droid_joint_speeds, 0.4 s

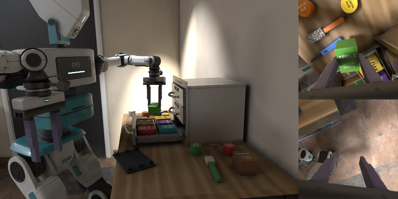R joints 126 80 -119 130 -82 91 50, 329 -331 159, 0 0 -100, -2 -100 0, 63. L joints 65 99 -66 119 -80 84 -63, 322 427 130, 3 -14 -99, 99 11 1, 54. Torso joints 291. Base. Camera 849 -724 417, -43 88 -20, 90 43 -4

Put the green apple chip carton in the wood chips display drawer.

[0.00, 0.00, 0.00, 0.00, 0.00, 0.00, 0.00, 0.51, 0.27, -0.88, 0.04, 0.13, 0.06, 0.60, -0.61, 0.61, 0.000, 0.000, 0.000, 0.000]
